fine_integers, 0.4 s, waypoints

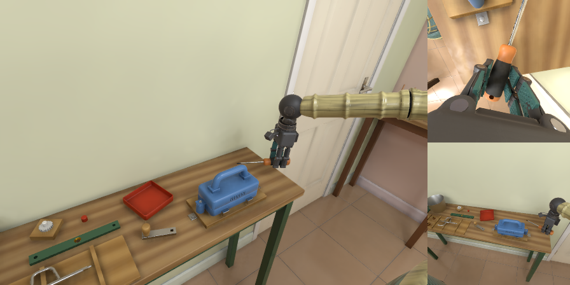R 655 -525 939, 0 0 -100, 86 -50 0, 34. Base. Camera 191 196 1514, 65 -54 -53, -60 -80 7
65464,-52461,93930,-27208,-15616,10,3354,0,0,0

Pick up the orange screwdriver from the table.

72078,-56512,93390,-23101,-21216,37,2429,18,0,-3
